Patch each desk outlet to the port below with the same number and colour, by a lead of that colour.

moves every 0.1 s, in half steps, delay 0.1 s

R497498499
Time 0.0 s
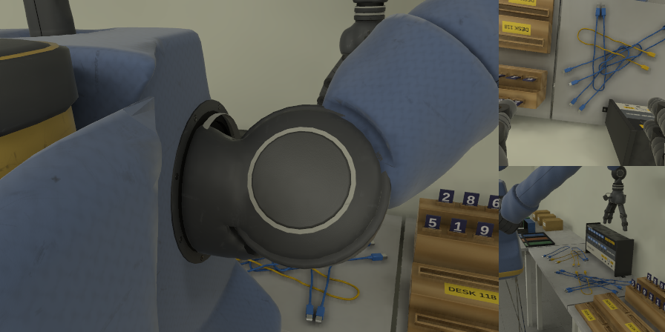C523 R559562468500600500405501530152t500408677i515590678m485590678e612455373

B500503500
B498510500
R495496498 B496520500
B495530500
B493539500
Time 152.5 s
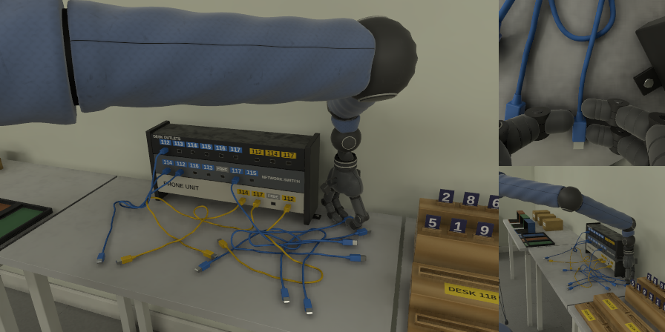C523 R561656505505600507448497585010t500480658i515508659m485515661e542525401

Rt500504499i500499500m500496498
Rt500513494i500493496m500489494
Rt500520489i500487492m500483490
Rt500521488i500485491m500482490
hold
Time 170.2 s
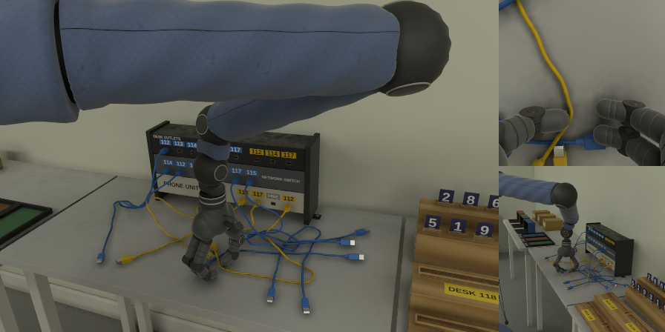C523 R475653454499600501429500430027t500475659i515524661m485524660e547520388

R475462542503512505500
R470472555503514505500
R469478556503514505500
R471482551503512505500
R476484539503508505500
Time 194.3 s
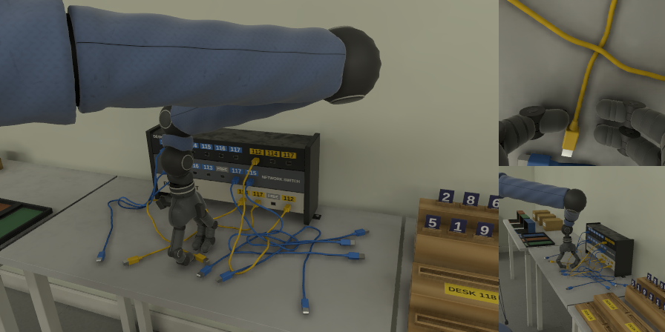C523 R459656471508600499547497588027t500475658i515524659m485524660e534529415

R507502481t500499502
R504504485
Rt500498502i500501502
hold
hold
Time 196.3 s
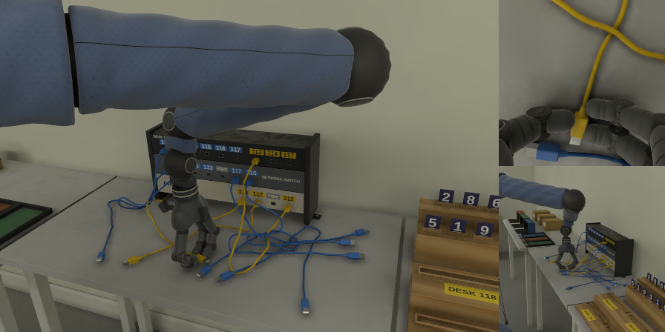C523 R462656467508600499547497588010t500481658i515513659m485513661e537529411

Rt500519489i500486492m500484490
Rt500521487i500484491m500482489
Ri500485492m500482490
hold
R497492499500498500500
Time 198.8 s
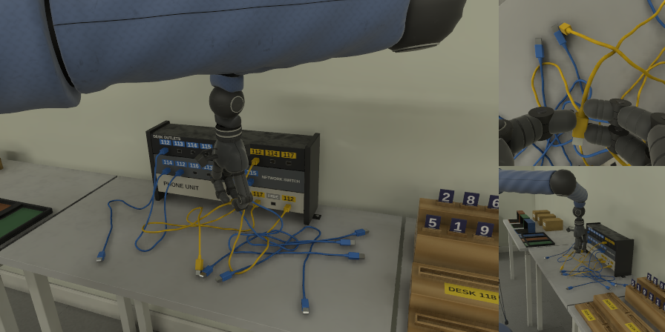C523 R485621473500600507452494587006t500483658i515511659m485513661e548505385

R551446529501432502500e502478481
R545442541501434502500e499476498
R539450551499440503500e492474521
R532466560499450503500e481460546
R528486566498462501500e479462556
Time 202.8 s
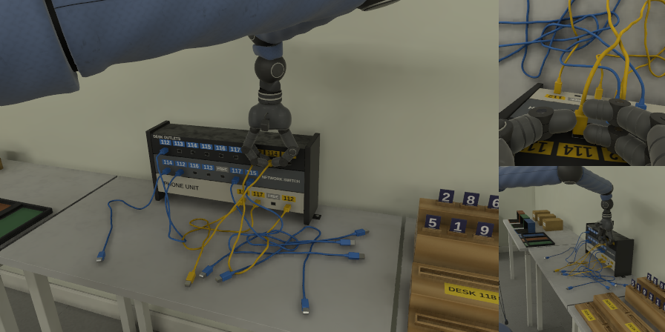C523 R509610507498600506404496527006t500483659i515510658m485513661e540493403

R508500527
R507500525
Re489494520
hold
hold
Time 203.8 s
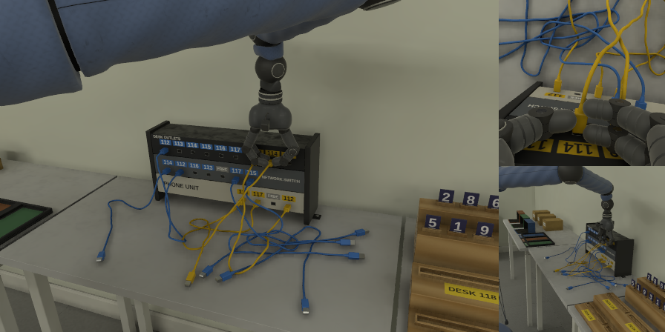C523 R509610508498600507404496527006t500483659i515510659m485512661e540493402

R496500502t500495500i500511501m500509500
Rt500495500i500511502m500509501
Ri500505501m500509502
Rt500499500i500501500m500508502
Rt500501500i500499500m500508503
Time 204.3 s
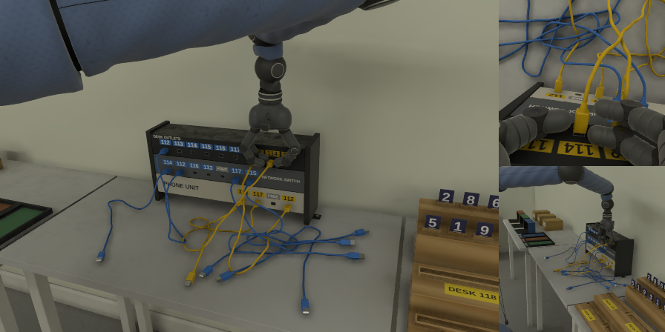C523 R510610507498600506404497527020t500477659i515522660m485518658e540493403

R493500494t500501500
R491500489m500507503
R492500486
R492500486m500506503
R493502490m500505503
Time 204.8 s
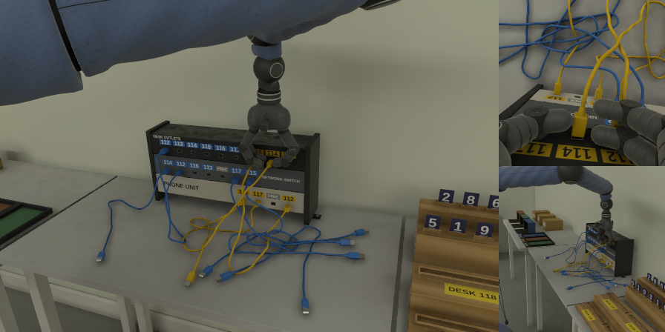C523 R509610506498600506404497527021t500478659i515521660m485521659e540493402

R495502494
Rm500504503
Rt500505500i500495500m500497502
Rm500496501
Ri500495500m500496500
Rt500498500i500495500m500495500
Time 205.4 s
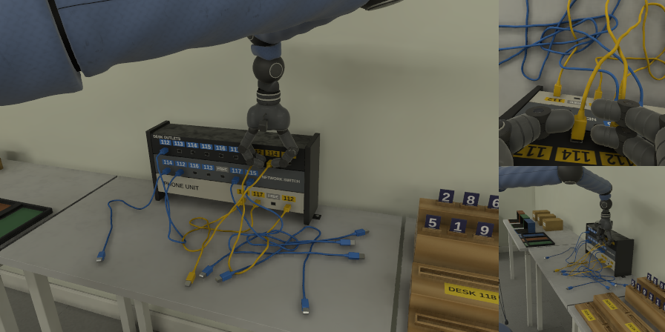C523 R508610505498600506404497527015t500481659i515518660m485520660e541493401

Ri500495500m500495500
Ri500495500
Ri500495500m500496501
Ri500495500m500501501
Rt500503499i500499499m500499500
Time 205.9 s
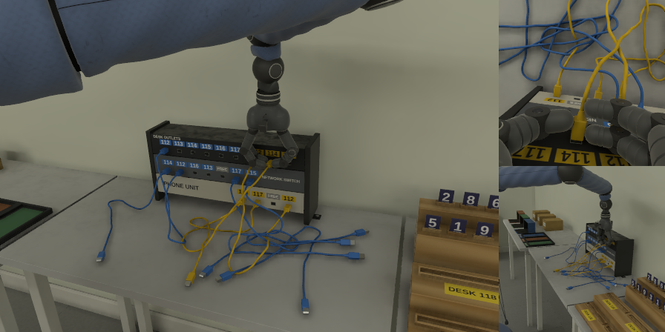C523 R508610505498600506404497527011t500479659i515511660m485514660e541493401

Rt500511495i500494496m500493497
Rt500518490i500488492m500487493
Rt500521487i500483489m500483490
Rt500521487m500482491
Ri500484490m500482490
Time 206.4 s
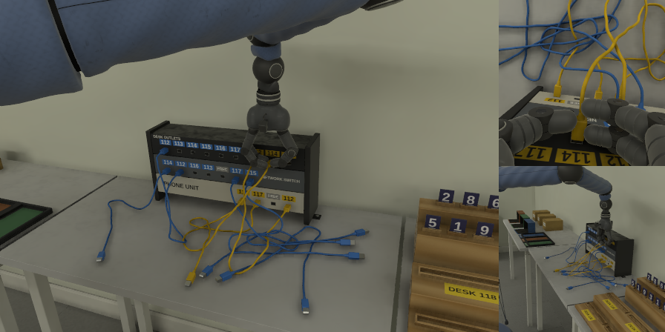C523 R508610505498600506404497527005t500483658i515508659m485513659e541493401

Ri500484490
Rt500521486m500481490
hold
R497500499t500522486i500483489
R497500503
R499500507
R501500511t500522485m500480489
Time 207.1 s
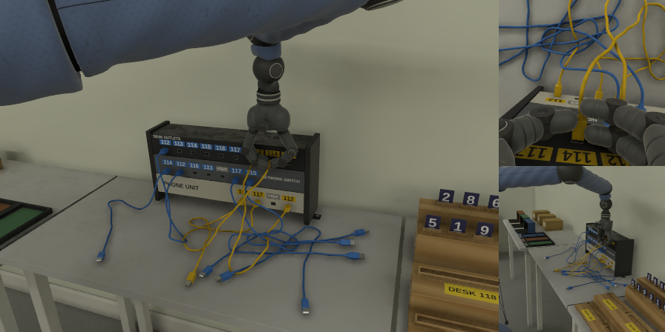C523 R508610505499600505404497527004t500484659i515507660m485514660e541493401

R502502514
R502502514
R502502514
R504502518
R505502520
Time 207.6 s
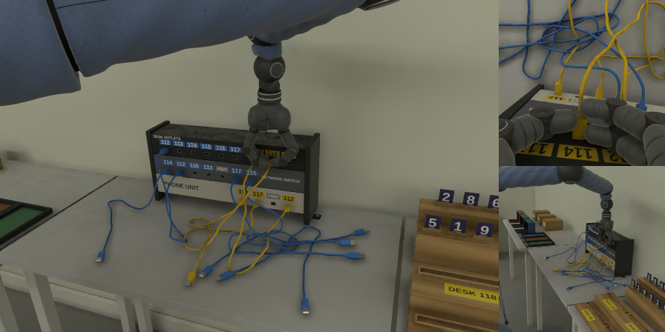C523 R509610506498600505404497527004t500484659i515507660m485514660e540493402

R506502523
R507502525e490494518
Re493498514
hold
hold
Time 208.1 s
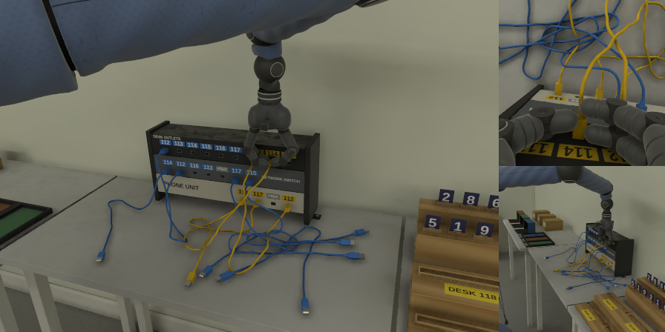C523 R509610506498600505404497527004t500484659i515507660m485514660e539492404

hold
hold
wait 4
R501502513
R496502502
R495502498
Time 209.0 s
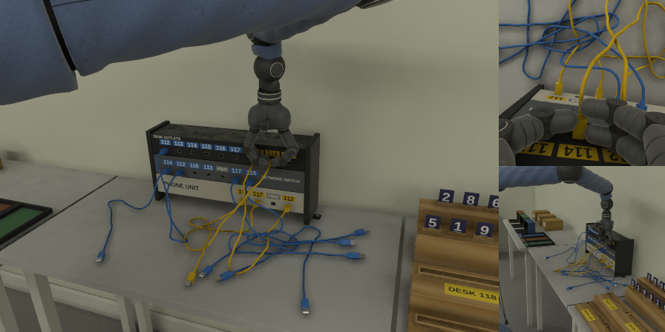C523 R509610506499600505404497527004t500484659i515507660m485514660e540493403

R495502498
hold
hold
Rt500520487i500485490m500482490
R496502500t500510494i500496495m500492495
R496502500t500498499i500509499m500503499
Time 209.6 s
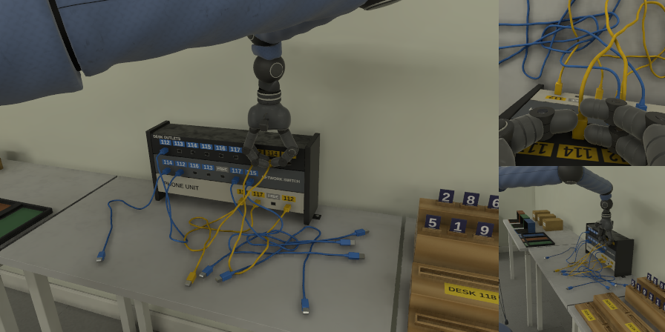C523 R509610506499600506404497528004t500484659i515507660m485514660e540493402

Rt500493501i500513500m500507500
Rt500493501i500513500m500509500
R497496497t500494501i500508501m500509501
R491478484t500498499i500503500m500508502
R483458468t500498499i500502500m500508502e508482474
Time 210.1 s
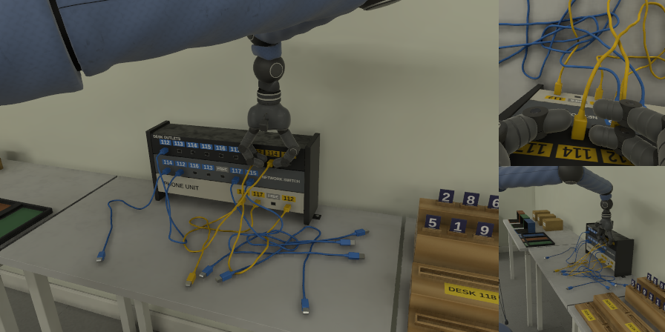C523 R509610506499600505404497527022t500477659i515521660m485521659e540493402

R470444443i500502500m500503501e515478456
R457442425500496500500t500498500i500503500m500501500e517480446
R450462430500480500500i500502500m500499500
R448486445498462501500
R447504452498442501500
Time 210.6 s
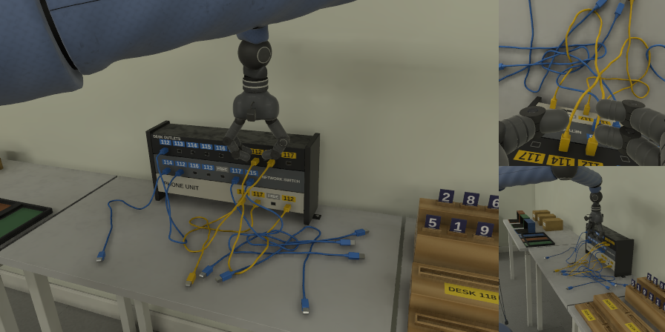C523 R499599491499600506402498518027t500475658i515524660m485525660e544488390

R444512451498426501500e505502487
R445518448498418501500e507502486
R450522448500414500500e503506492
R455526450500414500500e505510491
R459526453501412502500e502510495
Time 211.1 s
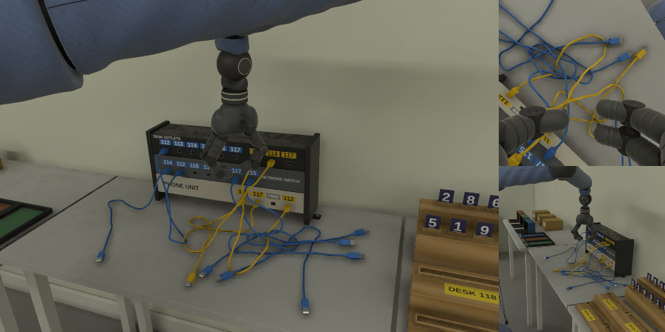C523 R487603479496600504410498457027t500475658i515524660m485524660e545488387

R460526457499412503500e502508499
R463528458498412501500e502510504
R466528459500414500500e499512507
R465530457500412500500e498508510
R465530457501412502500e496510511
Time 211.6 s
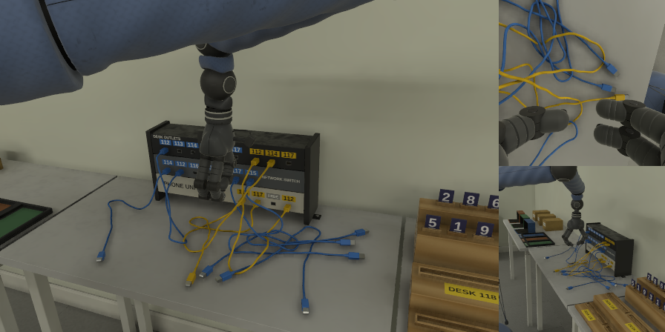C523 R477612467495600499476498403027t500475658i515524660m485524660e545489388

R465530457499412503500e497510512
R466532459498414501500e496510520
R465534457500414500500e496510520
R462540456500412500500e494514525
R464544455498414501500e493518528
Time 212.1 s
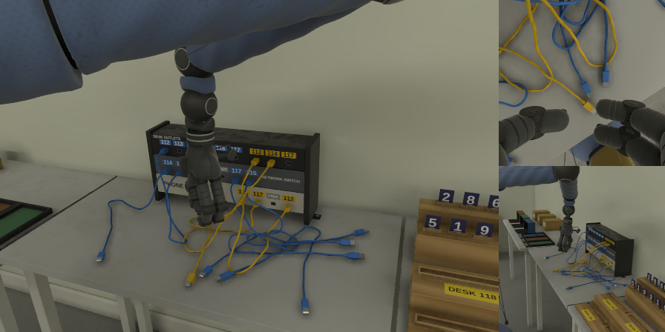C523 R468621455497600494553497415027t500475658i515524660m485524660e543490393

R464550455498418501500e489524534
R468554460498424501500
R478556471500438500500e502556514
R485556483500454500500e505568506
R494554492500476500500e505554502
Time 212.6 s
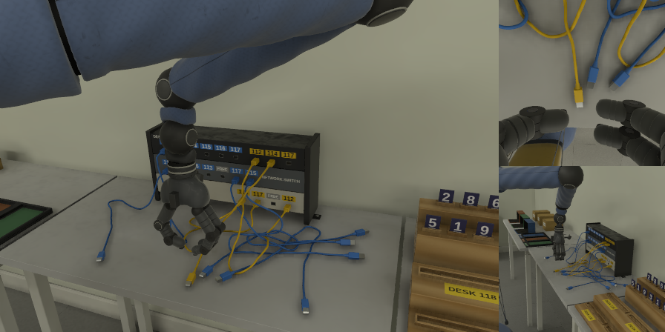C523 R461636446501600492594496467027t500475658i515524660m485524660e541498402

R497548497500490500500e501534506
R497528499
R497506499
hold
hold
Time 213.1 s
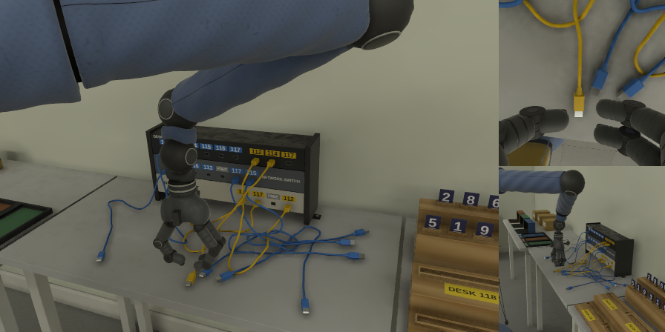C523 R461644445502600492597496475027t500475658i515524660m485524660e540506405

R496510486501496502500
R493526475501492502500
R492538473500488500500
R494540477500488500500e511556480
R496536486502490499500e510556478
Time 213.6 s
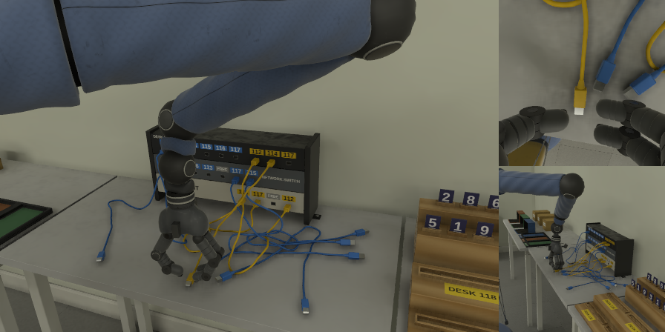C523 R460650441502600492598497481027t500475658i515524660m485524660e541510404

R497528493
R486512502500502500500
R476502505500506500500
R473496508500510500500
R474496505500512500500
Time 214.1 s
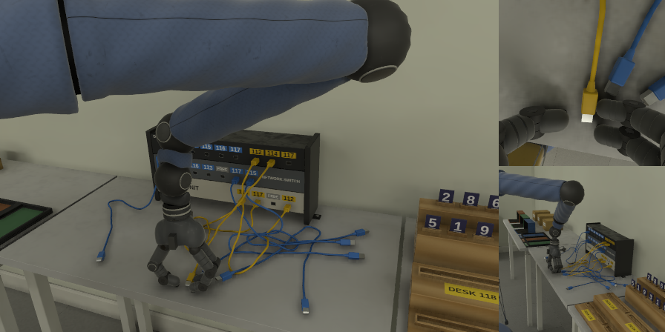C523 R457655441502600493598497481027t500475658i515524660m485524660e540518405

R475498507500514500500
R473498508500516500500
R475498512500518500500
R475496513500516500500
R478496514500516500500
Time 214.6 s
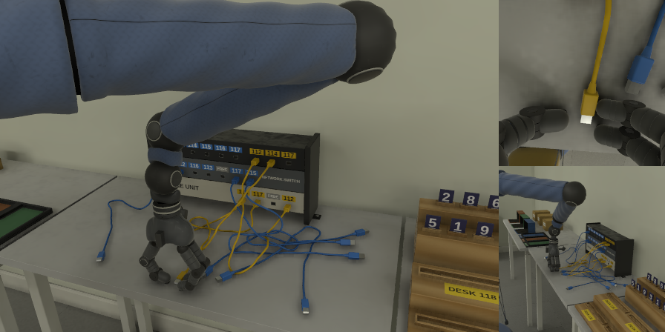C523 R451655443500600492594497467027t500475658i515524660m485524660e537520411

R481498515500514500500
R492498517501510502500
R504498518e502496495
R511498519502500499500e501494497
R512498521e500494500
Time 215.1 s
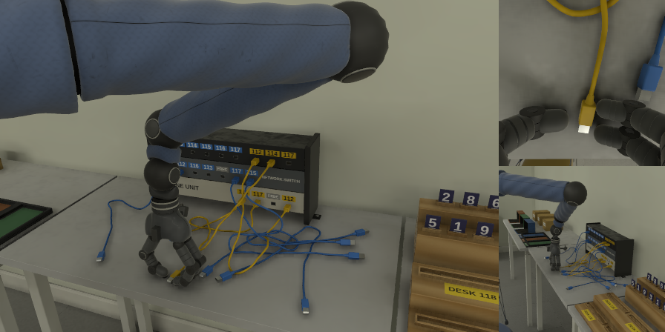C523 R449655448499600492591498459027t500475658i515524660m485524660e536520414

R511502519
R508504514
R503504507
hold
Rt500499501
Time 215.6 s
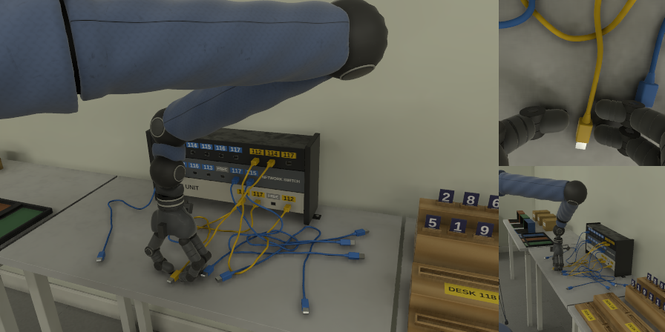C523 R451656452500600493591497460026t500475658i515523659m485524660e536519414

hold
Rt500503501i500498502m500496500
Rt500504501i500497501m500495500
Ri500496501m500495500
Rt500503501i500496501m500495500
Rt500502501i500496501m500495500
Rt500502501i500496501m500495500
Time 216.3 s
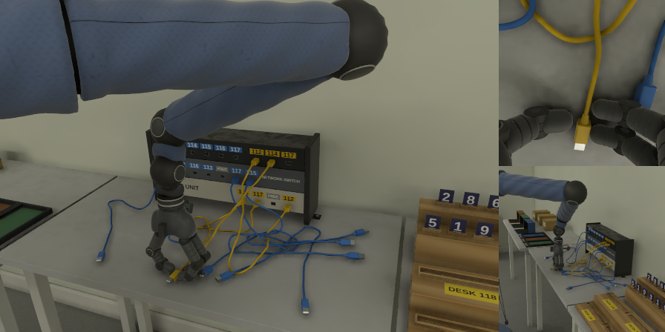C523 R451656452500600493591498460018t500479658i515519659m485519660e536519414

Rt500503501i500496501m500495500
Rt500503501i500496501m500495500
Rt500499501i500496501m500499500
Rt500498500i500496501
Ri500496501
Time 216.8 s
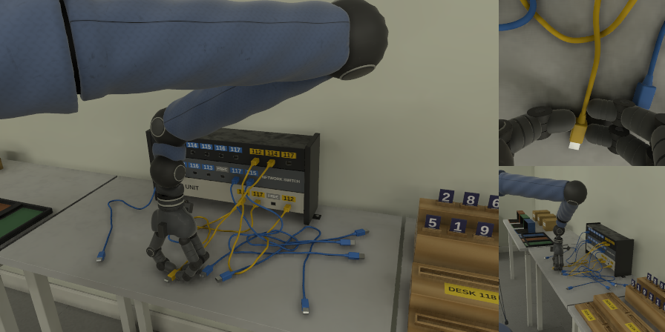C523 R451656452499600493591498460010t500482658i515514659m485514661e536519414

Ri500496500m500500499
Ri500496501
Ri500496501
Ri500496501
Ri500496501
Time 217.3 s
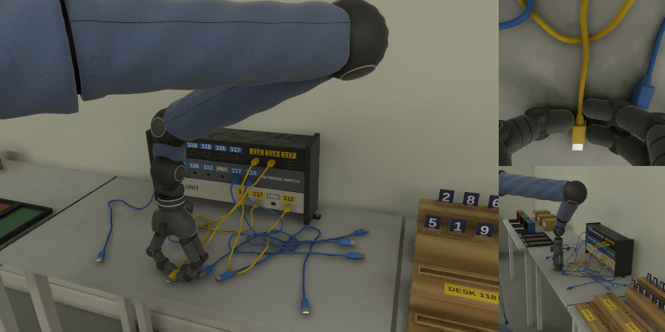C523 R452656452500600493591497460009t500480658i515509659m485515660e536519414

Ri500496501
Ri500496501
Ri500496501
Rt500509497i500496498m500493497
Rt500517492i500490494m500487493
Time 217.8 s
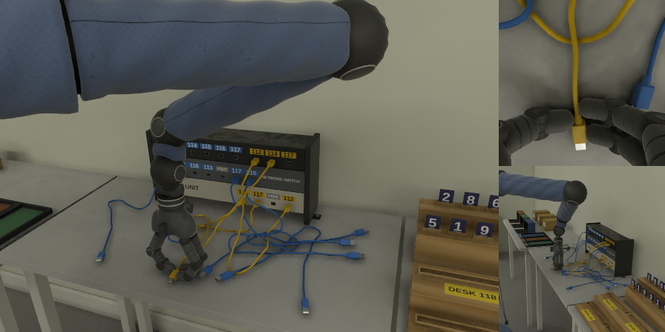C523 R452656452500600493591497460008t500479658i515505659m485515660e536519414

Rt500523487i500485490m500481489
hold
hold
R498498496
R498490496
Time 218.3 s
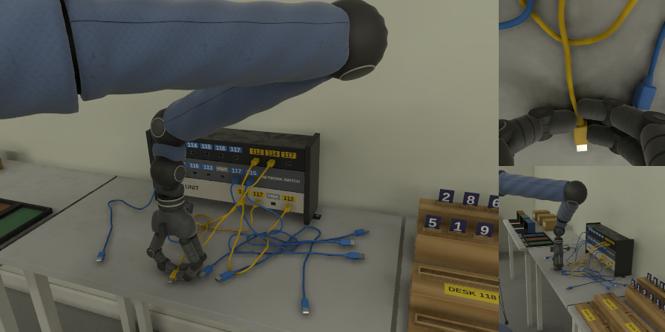C523 R451656452500600493591497460003t500484657i515503658m485515660e536519414

R499480498t500518489i500487492m500481490
R501464502t500515492i500489494m500484492
R504454505t500514493i500490495m500485493
R508452507
R511458510t500515492
